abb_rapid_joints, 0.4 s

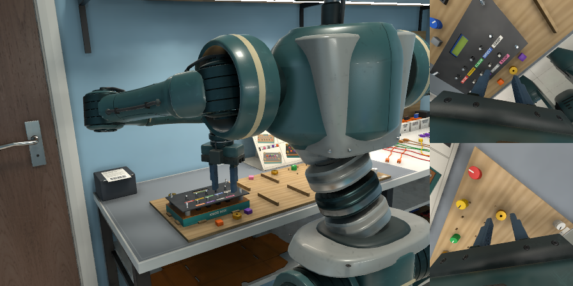R joints 64 70 -80 85 -97 74 -123, 448 -460 52, 1 0 -100, -68 -73 -1, 38. L joints 80 34 -98 124 76 -84 33, 323 89 96, -1 1 -100, -85 -52 0, 47. Torso joints 417. Base. Camera -488 539 448, 86 -45 -24, -48 -88 -6
T_ROB_R: MoveAbsJ [64.4,70.4,-80.5,84.8,-97.4,74.3,-122.6], vmax, fine, tool0;
T_ROB_R: g_MoveTo 37.8;
T_ROB_L: MoveAbsJ [80.4,33.9,-98.3,124.1,76.1,-83.6,33.1], vmax, fine, tool0;
T_ROB_L: g_MoveTo 47.4;
Set_torso [416.6];
Set_base [0.0,0.0,0.0];

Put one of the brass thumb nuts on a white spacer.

T_ROB_R: MoveAbsJ [64.6,70.4,-80.4,84.9,-97.3,74.5,-122.5], vmax, fine, tool0;
T_ROB_L: MoveAbsJ [76.7,30.4,-98.6,128.6,71.6,-85.8,65.2], vmax, fine, tool0;
T_ROB_L: g_MoveTo 38.4;
Set_torso [414.9];
Set_base [-0.1,0.0,0.0];
